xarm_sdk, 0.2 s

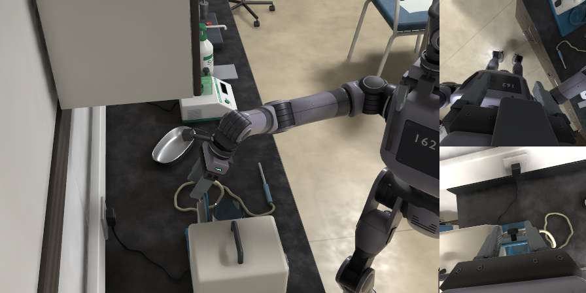R 612 -458 1116, 34 -34 -88, -71 -71 0, 50. L 275 -46 1331, 0 0 -100, 0 -100 0, 94. Camera 1410 218 2161, -60 -45 -66, -60 80 0
right.set_servo_cartesian([612.1, -458.1, 1116.0, 179.8, -28.7, -44.8])
right.set_gripper_position(451)
left.set_servo_cartesian([275.5, -46.1, 1330.7, 180.0, 0.0, 0.0])
left.set_gripper_position(850)

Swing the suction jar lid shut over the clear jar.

right.set_servo_cartesian([588.7, -435.4, 1107.6, 179.4, -28.4, -44.6])
right.set_gripper_position(452)
left.set_servo_cartesian([275.6, -45.9, 1330.5, 180.0, 0.0, 0.0])
